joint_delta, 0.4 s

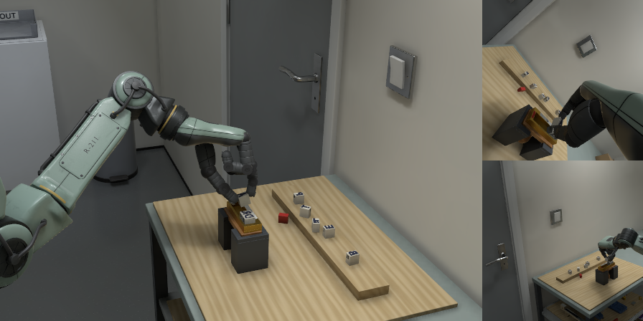R joints -33 3 118 -48 -86 24, 559 112 146, 21 -41 -89, 95 -13 28, 5, tips 20 39 148, 21 74 150, 8 54 76, -13 52 67. Torso joints 694. Base. Camera 151 -805 676, 37 83 -42, 91 -40 1

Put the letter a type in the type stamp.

R495487482490522528495t501508498i501492498m500500501r500500500 B500500500
